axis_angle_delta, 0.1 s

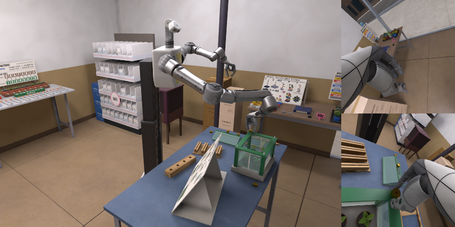R 654 -285 186, 0 0 -100, -60 80 0, 18, tips 15 27 134, 17 74 136, 7 46 80, -11 44 71. L 522 457 385, 0 0 -100, -98 -19 0, 18, tips 16 -34 134, 26 -68 135, 7 -68 135, -11 -44 71. Base. Camera 441 -1721 851, -21 91 -37, 98 21 -2

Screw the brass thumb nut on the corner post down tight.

right position: 0.0 0.0 -0.2; rotation: -0.04 0.06 1.00 0.9; gripper: 1.0; thumb: 0.1 0.5 0.0; index: 0.0 -0.6 0.0; middle: 0.0 0.0 0.0; ring: 0.0 0.0 0.0
left position: 0.0 0.0 0.0; gripper: 1.8; thumb: 0.0 0.0 0.0; middle: 0.0 0.0 0.0; ring: 0.0 0.0 0.0
base: 0.0 0.0 0.0
